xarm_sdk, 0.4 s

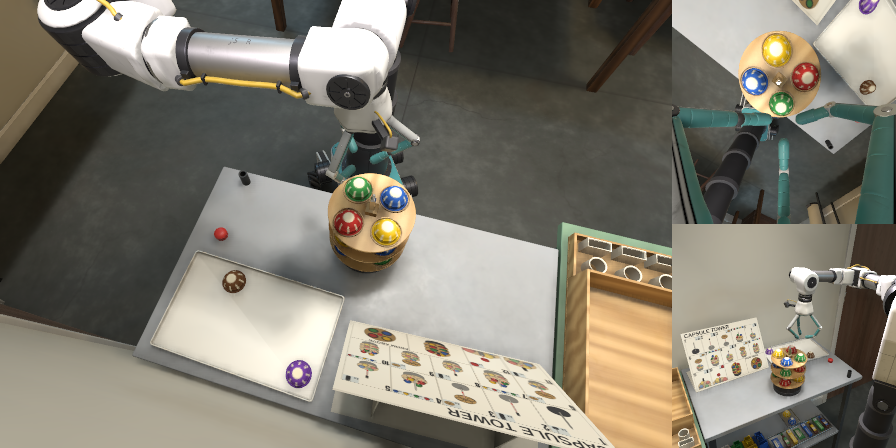R 405 -189 288, 0 0 -100, -37 -93 0, 35, tips 0 -24 167, 21 12 167, -21 12 167. Base. Camera 764 -328 879, -40 10 -91, 27 96 -1
arm.set_servo_cartesian([404.7, -189.3, 288.4, -179.7, 0.0, -21.6])
arm.set_gripper_position(172)
arm.move_thumb(0.0, -24.3, 166.5)
arm.move_index(20.7, 11.9, 166.9)
arm.move_middle(-20.8, 11.9, 166.6)
base.move(0.0, 0.0, 0.0)

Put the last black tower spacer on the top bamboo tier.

arm.set_servo_cartesian([370.2, -266.4, 212.5, -180.0, -0.1, -20.2])
arm.set_gripper_position(184)
arm.move_thumb(0.0, -25.2, 167.7)
arm.move_index(21.8, 12.2, 168.0)
arm.move_middle(-22.1, 13.1, 167.6)
base.move(0.0, 0.1, 0.0)
